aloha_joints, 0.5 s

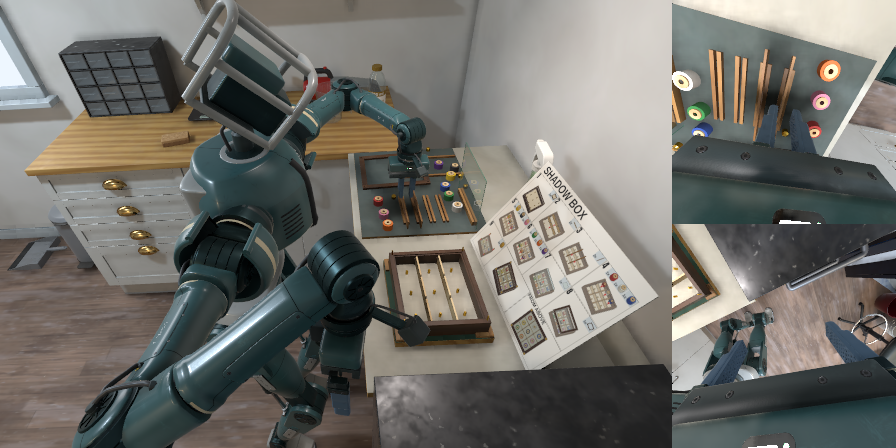R joints 169 80 -133 117 -63 115 -142, 298 -380 310, 0 1 -100, 0 -100 -1, 110. L joints 79 74 -81 124 -93 91 -30, 362 310 93, 0 0 -100, -98 -19 0, 19. Torso joints 442. Base. Camera 355 -660 834, -16 73 -67, 98 17 -5
[1.383, 1.299, -1.416, 2.157, -1.627, 1.580, -0.524, 0.17, 2.943, 1.397, -2.328, 2.039, -1.099, 2.009, -2.478, 1.00, 0.442, 0.000, 0.000, 0.000]

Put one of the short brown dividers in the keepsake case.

[1.333, 1.343, -1.439, 2.144, -1.669, 1.519, -0.570, 0.17, 2.943, 1.397, -2.328, 2.039, -1.099, 2.009, -2.478, 1.00, 0.442, 0.000, 0.000, 0.000]
